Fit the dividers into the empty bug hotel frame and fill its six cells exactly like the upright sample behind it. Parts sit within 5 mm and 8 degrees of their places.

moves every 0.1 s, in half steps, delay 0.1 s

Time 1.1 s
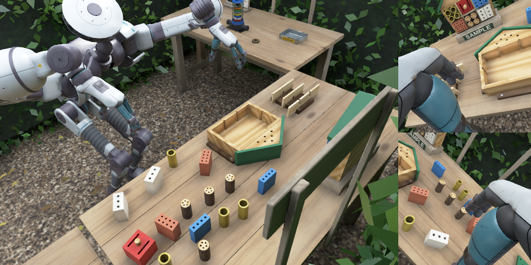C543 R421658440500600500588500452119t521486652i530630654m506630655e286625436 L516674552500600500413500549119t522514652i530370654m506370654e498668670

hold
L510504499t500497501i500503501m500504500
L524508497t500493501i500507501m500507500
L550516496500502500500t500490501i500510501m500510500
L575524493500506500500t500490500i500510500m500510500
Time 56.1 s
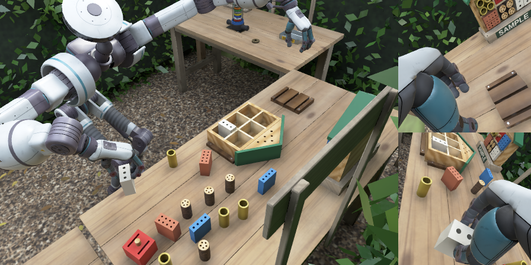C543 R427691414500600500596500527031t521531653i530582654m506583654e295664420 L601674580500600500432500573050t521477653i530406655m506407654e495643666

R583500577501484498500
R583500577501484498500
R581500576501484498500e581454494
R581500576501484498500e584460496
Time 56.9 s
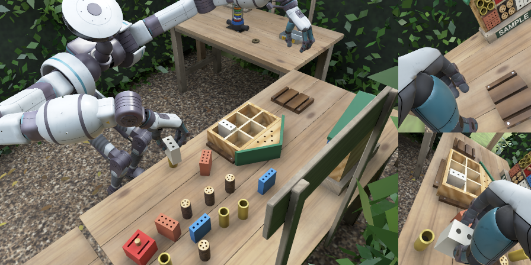C543 R464691448499600500587501550031t521531653i530582654m506583654e335640418 L601674580500600500432500573050t521477653i530406655m506407654e495643666

R582500575499484497500
R581500576501484498500
R581500576500484500500e600486521
R582500575500486500500
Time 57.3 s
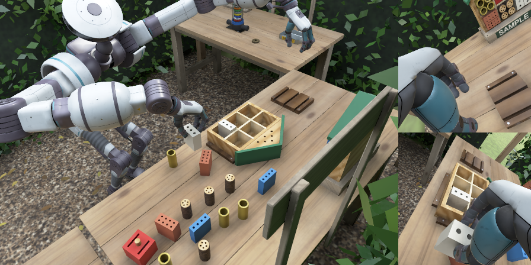C543 R480691462499600500581500559031t521531653i530582654m506583654e351635421 L601674580500600500432500573050t521477653i530406655m506407654e495643666

R581500576501486498500
R576504573501488498500
R569508565501490498500
R553506549
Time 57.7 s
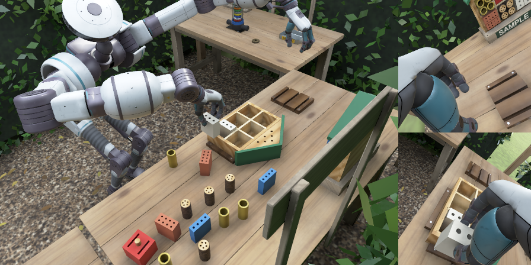C543 R499691480499600500574501567031t521531653i530582654m506583654e377633429 L601674580500600500432500573050t521477653i530406655m506407654e495643666

R535506533
R516502516
hold
hold
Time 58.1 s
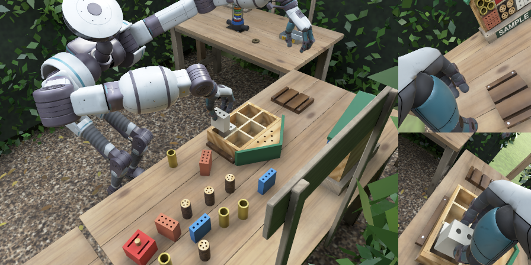C543 R506692486499600500573500568031t521531653i530582654m506583654e383632431 L601674580500600500432500573050t521477653i530406655m506407654e495643666

hold
R502508501
R502516501498502499500
R502522501
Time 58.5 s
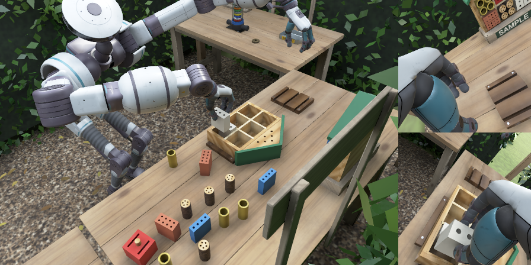C543 R506693486500600500573500568031t521531653i530582654m506583654e383633431 L601674580500600500432500573050t521477653i530406655m506407654e495643666

R500520500
R500520500
R502520501
R502522501
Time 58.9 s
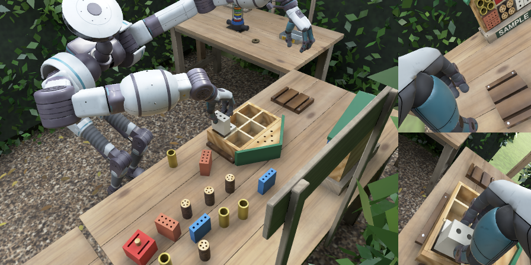C543 R506697486500600500574500568031t521531653i530582654m506583654e383634431 L601674580500600500432500573050t521477653i530406655m506407654e495643666

R500526500
R500532500
R500532500
R500524500
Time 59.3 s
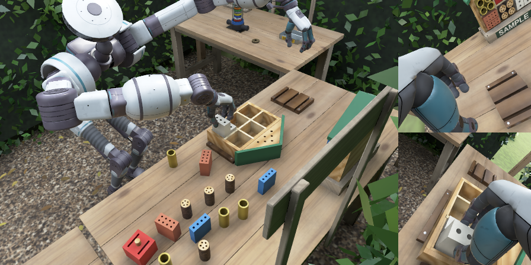C543 R507703486500600500574500568031t521531653i530582654m506583654e384636430 L601674580500600500432500573050t521477653i530406655m506407654e495643666

R500514500
R499512502
R499512502t504523494
hold
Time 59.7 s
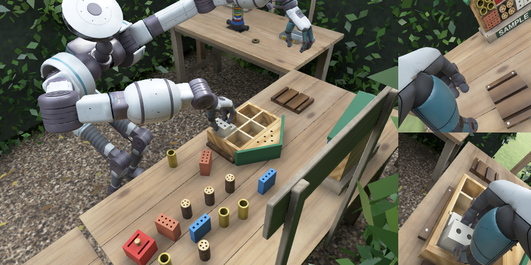C543 R507708486500600500574500568031t521531653i530582654m506583654e384638430 L601674580500600500432500573050t521477653i530406655m506407654e495643666

hold
hold
Rt501512497i499492498m500497499
Rt499500500i500499500m500499500
